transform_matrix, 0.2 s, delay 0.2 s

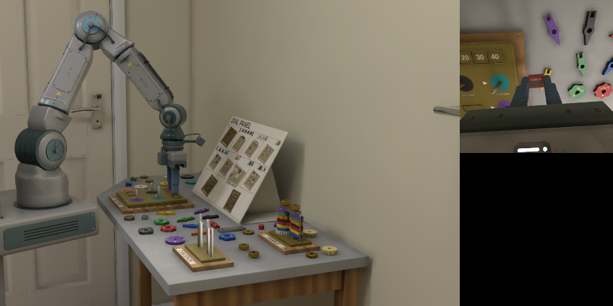R 400 -174 75, -1 -1 -100, -29 -96 1, 25. Base. Camera -708 -1624 513, 67 72 -18, 74 -68 1
matrix: 0.957 -0.290 -0.009 0.400 -0.290 -0.957 -0.005 -0.174 -0.007 0.007 -1.000 0.075; gripper: 0.025
base: 0.000 0.000 0.000

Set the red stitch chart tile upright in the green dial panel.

matrix: 0.942 -0.334 -0.006 0.465 -0.334 -0.942 -0.003 -0.093 -0.005 0.005 -1.000 0.070; gripper: 0.000
